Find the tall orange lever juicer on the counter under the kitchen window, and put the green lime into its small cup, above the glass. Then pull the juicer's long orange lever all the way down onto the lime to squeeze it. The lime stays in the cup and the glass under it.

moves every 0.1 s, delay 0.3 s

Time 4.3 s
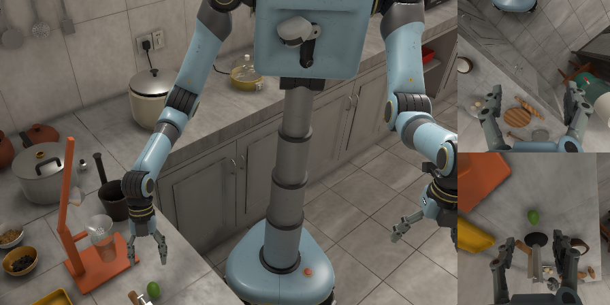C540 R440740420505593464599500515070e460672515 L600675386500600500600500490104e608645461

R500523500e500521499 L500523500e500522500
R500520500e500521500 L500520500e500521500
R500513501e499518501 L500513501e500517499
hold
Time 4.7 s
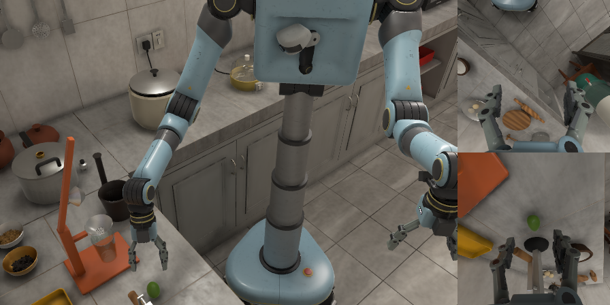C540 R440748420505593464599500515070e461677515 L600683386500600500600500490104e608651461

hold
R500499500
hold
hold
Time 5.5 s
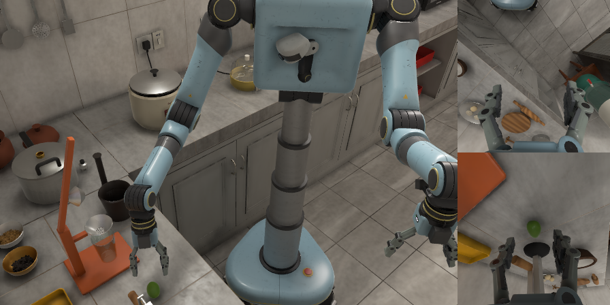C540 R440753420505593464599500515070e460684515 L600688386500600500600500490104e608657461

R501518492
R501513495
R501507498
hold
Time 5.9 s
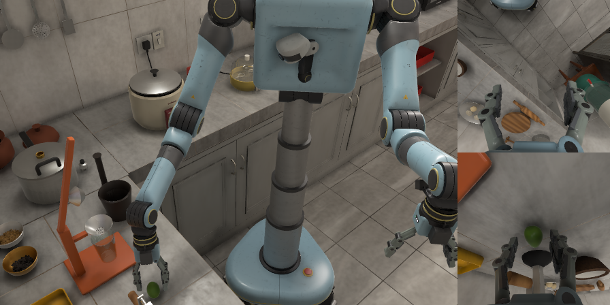C540 R441764415505594465599500514060e464680504 L600688385500600500600500490104e608657461

hold
R500499501500500500470
hold
hold
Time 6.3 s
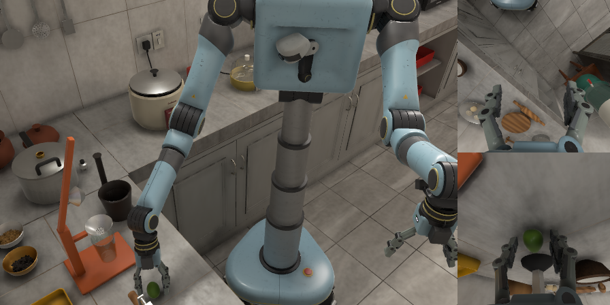C540 R441767414505593465599500514060e465678500 L600688386500600500600500490104e608657461

hold
hold
hold
R500498500500501500500
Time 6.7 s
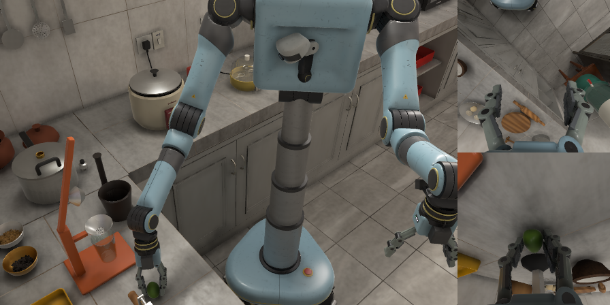C540 R442767414505593465599500514036e465678500 L600688386500600500600500490104e608657461

R498488502499504500500
R497475505499507500500
R494464509499510500500
R491458512499513500500
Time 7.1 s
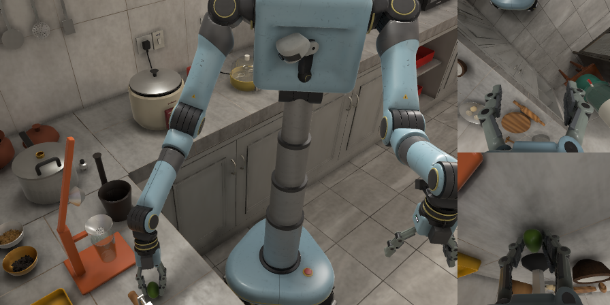C540 R441766414505593465599500513034e465678500 L600688386500600500600500490104e608657461

R486456516498514499500
R483456519498515499500
R479457523498515499500
R477460527499516499500
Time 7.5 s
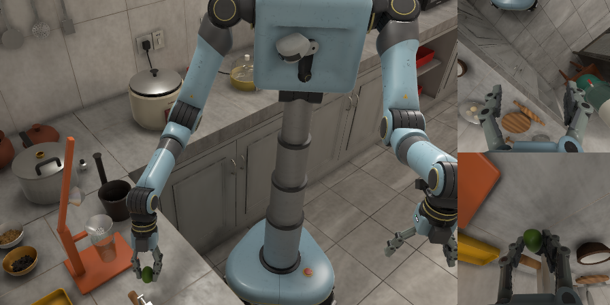C540 R438751418499593463600500496034e462684512 L600688386500600500600500490104e608657461

R474464530499516499500
R471467531499516500500
R469472533499517500500
R468478533499518500500
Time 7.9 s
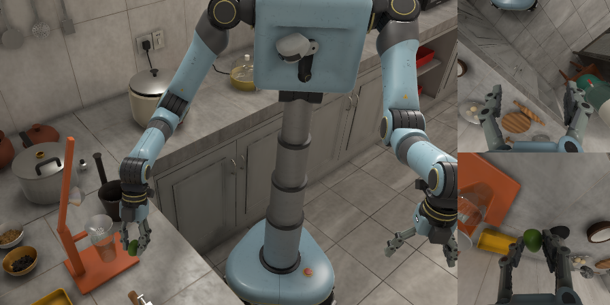C540 R429733428491592461596498474034e451683526 L600688386500600500600500490104e608657461

R469485531499518500500
R471490526499518500500
R476497518499516500500
R482501511500514500500
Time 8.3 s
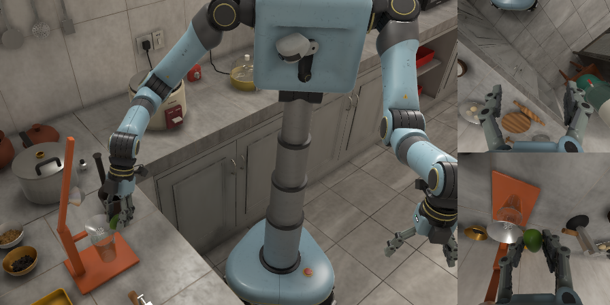C540 R416722442481591463587498451034e436674540 L600688386500600500600500490104e608657461

R488504505500511500500
R493504501500508500500
R497502499
hold
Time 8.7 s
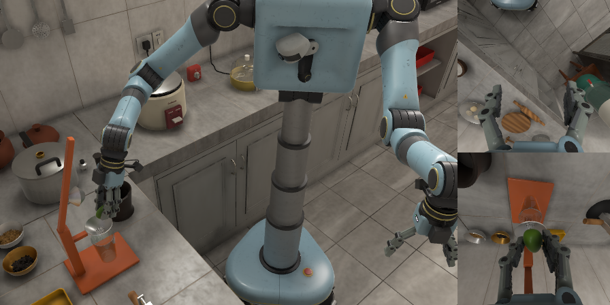C540 R406721448474591467574497432034e429667546 L600688386500600500600500490104e608657461

hold
R501500501
R500501500
R497503497
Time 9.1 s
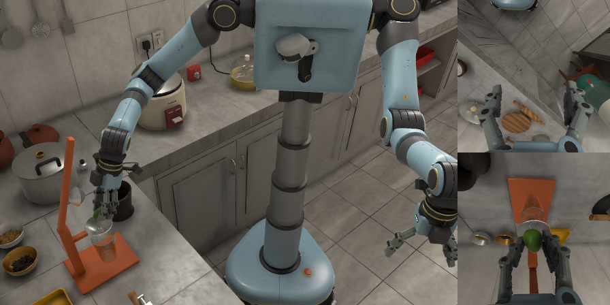C540 R405722448472591469570497429034e430668544 L600688386500600500600500490104e608657461

R494506493
R493508492
R494508492
R496507495
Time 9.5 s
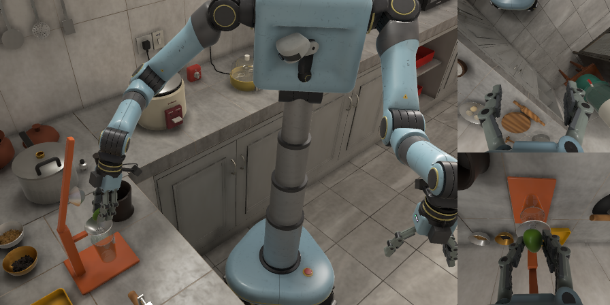C540 R404723447473591469570497429034e431669544 L600688386500600500600500490104e608657461

R497506497499500501510
R499503499499500500509
hold
R501499500500500500500
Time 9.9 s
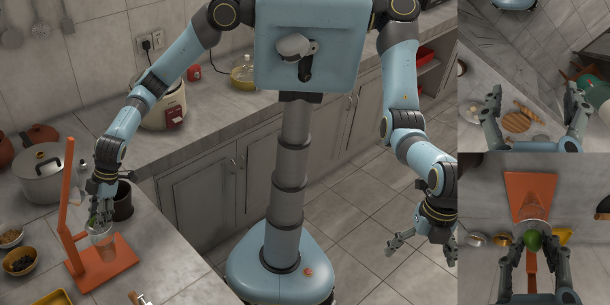C540 R402727444472591469570497429034e434671540 L600688386500600500600500490104e608657461

R502498501
R506490505502496501500
R511479510504492502500
R513471513506489503500
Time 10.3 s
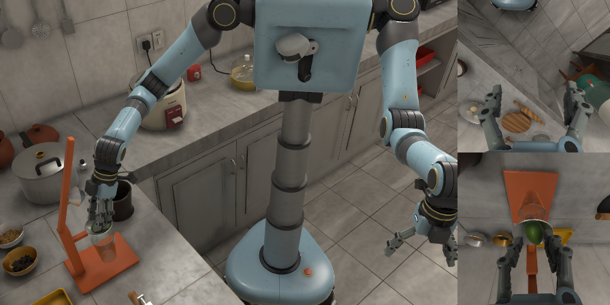C540 R401727444472591468570497429042e434672539 L600688386500600500600500490104e608657461

R514466513508487504523
R512464511509485504500
R510463509510484504500
R506464508510484504500
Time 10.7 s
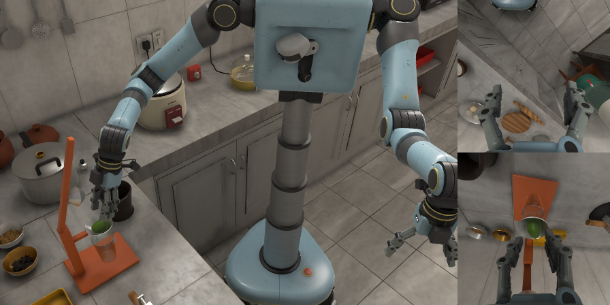C540 R406718448473592471578504438043e430668543 L600688386500600500600500490104e608657461

R504465506510485504500
R501466505509485504500
R498466505509484504500
R495466505509484504500
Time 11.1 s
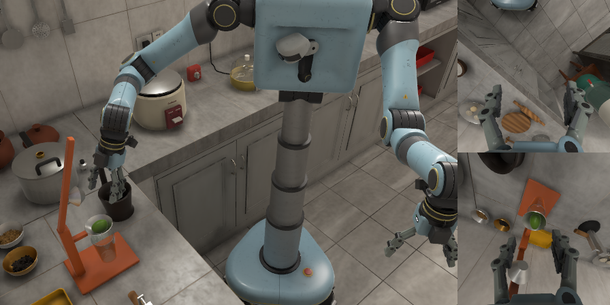C540 R410703452472593477590517459066e424659544 L600688386500600500600500490104e608657461

R493467504509484504500
R491469503508484504500
R488470502508484504500
R486470502507484504500
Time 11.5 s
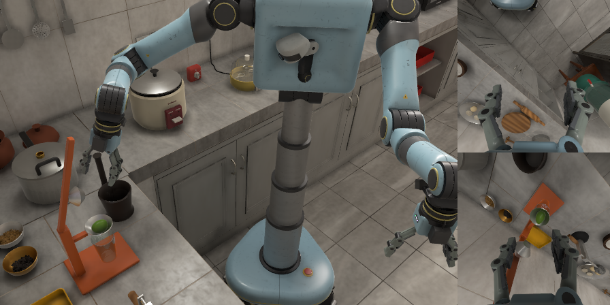C540 R409689453471594483595526484066e419652541 L600688386500600500600500490104e608657461

R485471503506483503500
R484472503506483503500
R482473503506483504500
R481475502506483504500
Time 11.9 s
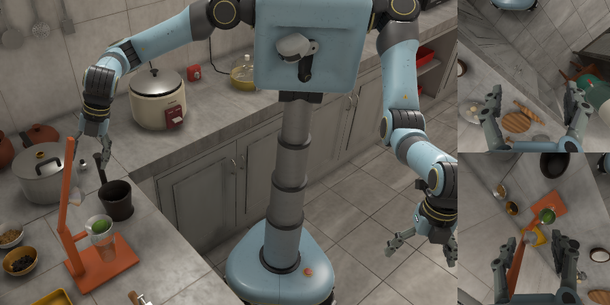C540 R403676454469594486594532510066e416645539 L600688386500600500600500490104e608657461

R481477502505483503500
R483480502505484502500
R485482503505485503500
R489488502504487503500
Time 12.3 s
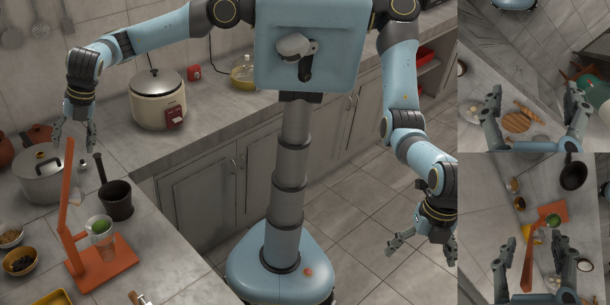C540 R396665455468594486586535537066e413637538 L600688386500600500600500490104e608657461

R494493501503490502500
R498497500502495501500
hold
R500499500
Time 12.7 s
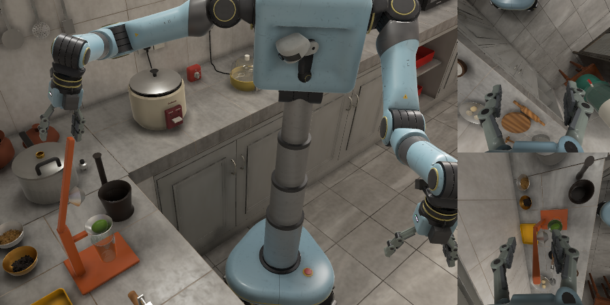C540 R390658456468594486575534557066e412632538 L600688386500600500600500490104e608657461

hold
R501501499
R506508490
R512515480
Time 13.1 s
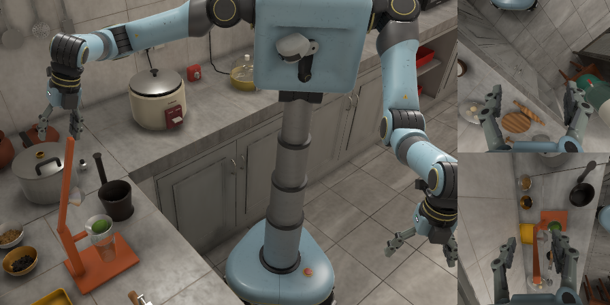C540 R389658455468594486573534559066e412633538 L600688386500600500600500490104e608657461

R515519473
R515519472500499501478
R513516477
R510512484500500500500
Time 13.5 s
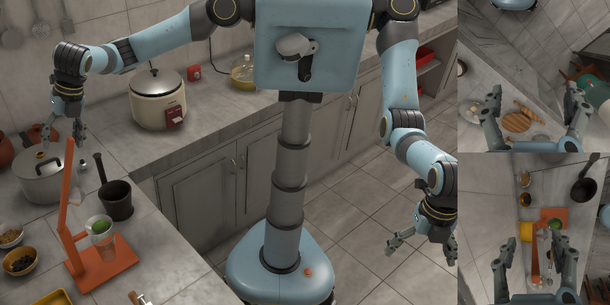C540 R392662450468594486573534559066e416641531 L600688386500600500600500490104e608657461

R505506491
hold
hold
R501500501500500500464
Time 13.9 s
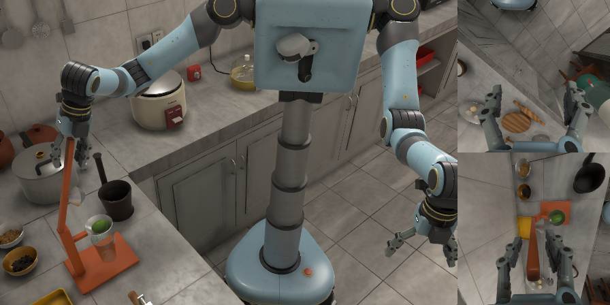C540 R397668441468594486573534559044e425653518 L600688386500600500600500490104e608657461

hold
hold
hold
hold
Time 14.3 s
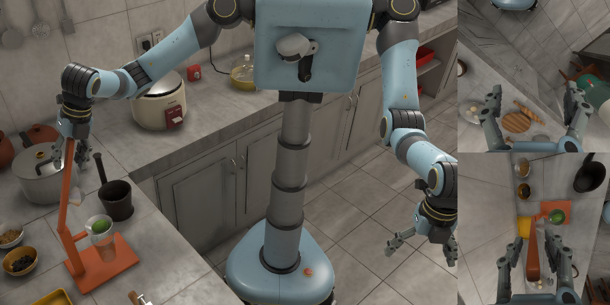C540 R397669441468594486573534559039e426654517 L600688386500600500600500490104e608657461

R500499501
R500499501499500501500
R504501504497500503500
R508504508496500506500
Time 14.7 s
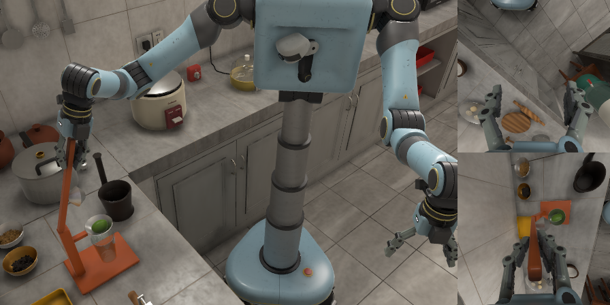C540 R397669440468594486573534559016e426654517 L600688386500600500600500490104e608657461

R513508513493500509500
R517512516491500512500
R520516518490500514500
R521519519490500515500
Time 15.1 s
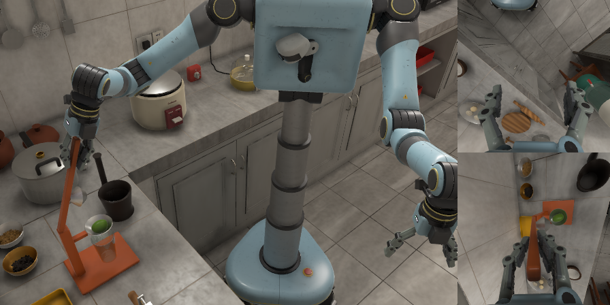C540 R400670442462591481571541557016e424654522 L600688386500600500600500490104e608657461

R520522518489500515500
R519525517489500515500
R518527515489500514500
R516529514489500514500
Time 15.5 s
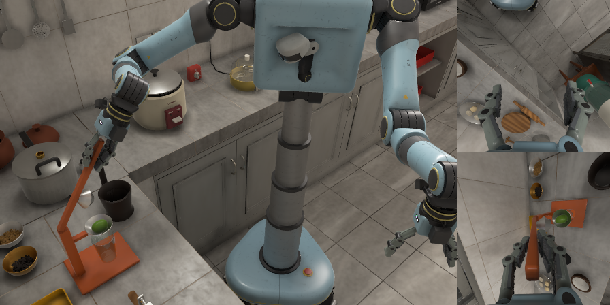C540 R409677450445576466559565548016e420653541 L600688386500600500600500490104e608657461

R514531512489500515500
R513532511489500515500
R510534510489500515500
R508534509489501515500
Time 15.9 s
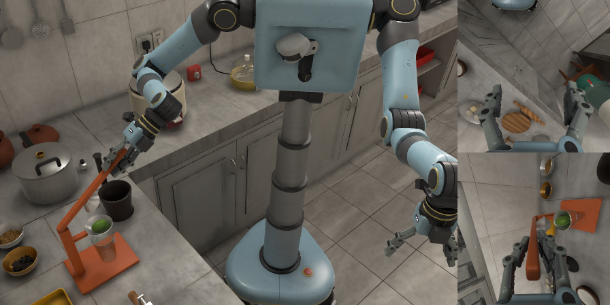C540 R417688456430555454543583535016e430667555 L600688386500600500600500490104e608657461

R506535507489501515500
R504534505490501515500
R502532503491500513500
R501528502493500510500
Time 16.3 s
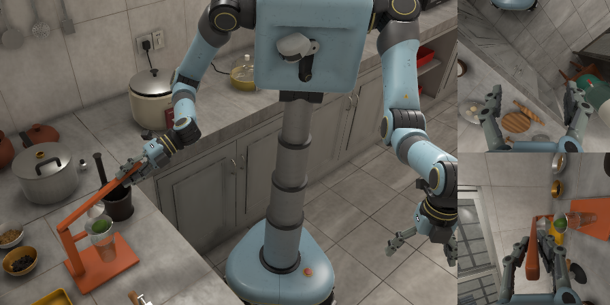C540 R422701460420529447523596518016e457685568 L600688386500600500600500490104e608657461

R500523500496500506500
R499519499
R499520499501500500500
R498522499
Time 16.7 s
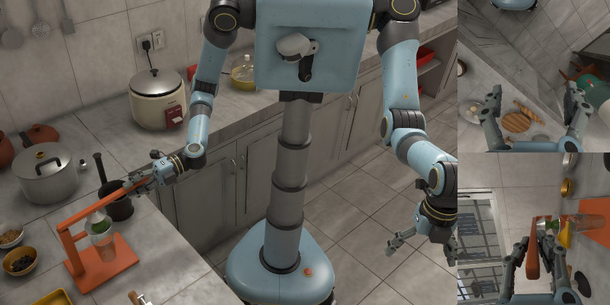C540 R423712462417506444505600503016e474691571 L600688386500600500600500490104e608657461

R498523499 L498501498
R498524499
R498523499
R498523499
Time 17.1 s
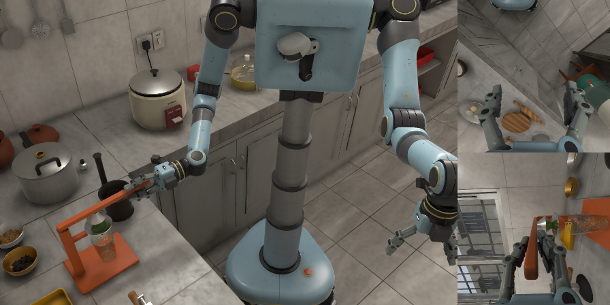C540 R423714462417500444500600500016e476692569 L601688386499600500600500490104e608657461

hold
hold
hold
hold
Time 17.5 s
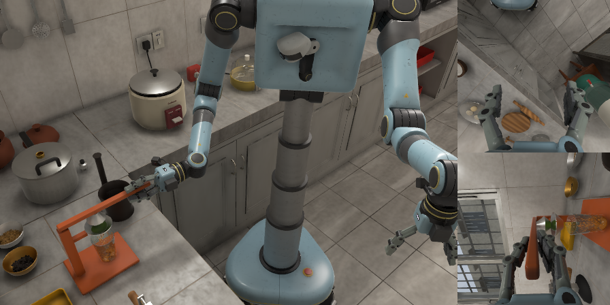C540 R423716462417499444499600499016e477692568 L601688386499600500600500490104e608657461

hold
hold
hold
hold
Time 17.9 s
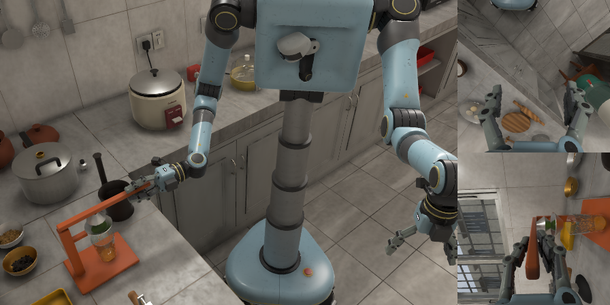C540 R423716462417499444500600499016e477692568 L601688387499600500600500490104e608657461

hold
hold
L497501497
hold
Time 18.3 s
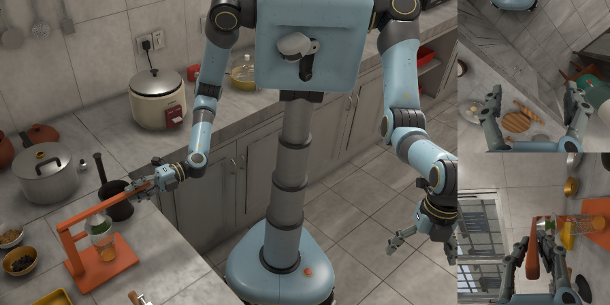C540 R423716462417499444500600499016e477692568 L601688386499600500600500490104e608657461

hold
hold
hold
hold
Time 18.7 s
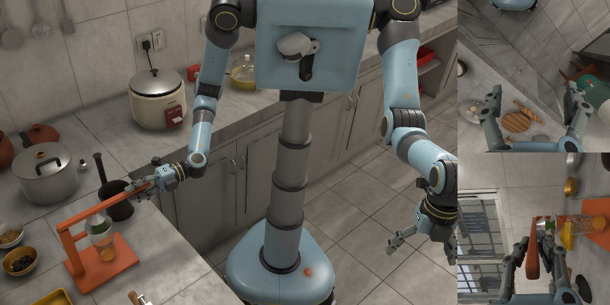C540 R423716462417499444500600499016e477692568 L601688386499600500600500490104e608657461

hold
hold
hold
hold
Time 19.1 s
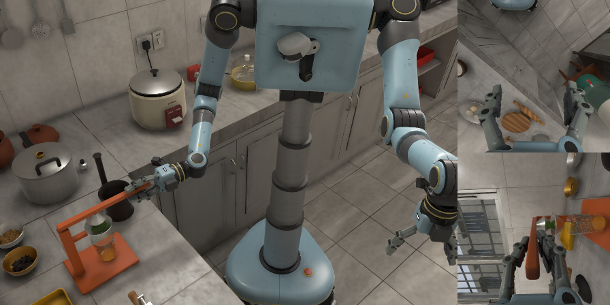C540 R423716462417499444500600499016e477692568 L601688386499600500600500490104e608657461

R498511499
R498504499505500495526
R498502498
hold
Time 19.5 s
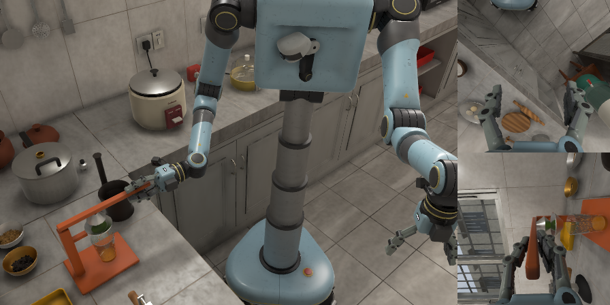C540 R423716462417500444500600499016e477692568 L601688386499600500600500490104e608657461

L501499500
R501500501
hold
R502500502500500499516
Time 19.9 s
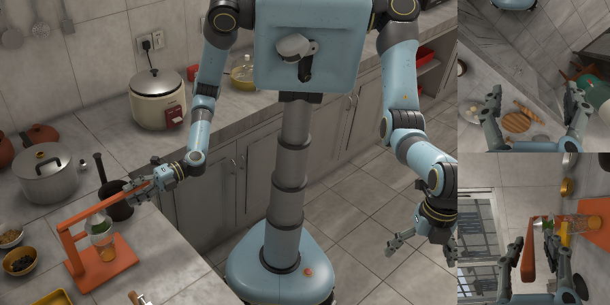C540 R423716461417505444503600503042e476692569 L600688385500600500600500490104e608657461

R511500508 L499501500
R523500515
R534499522
R539498525
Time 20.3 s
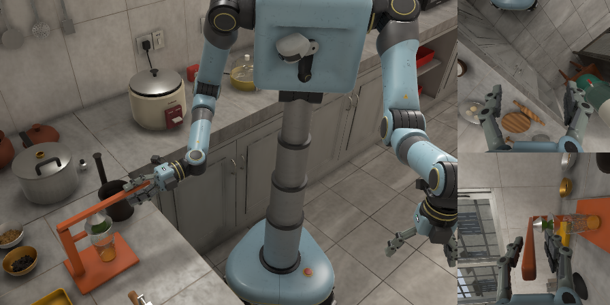C540 R423716462417506444504600503044e476692570 L600688385500600500600500490104e608657461

R538498525
R536497523
R530497519
R523497514
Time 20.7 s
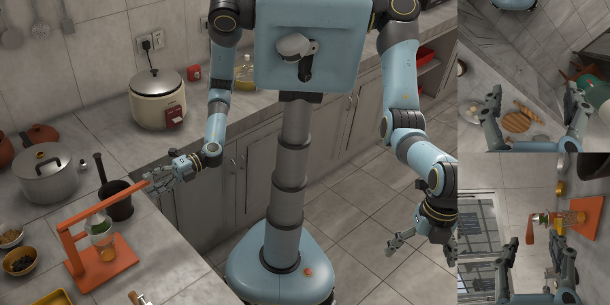C540 R438716472417506444505600504058e489691578 L600688386500600500600500490104e608657461

R512498508
R504500503
hold
hold
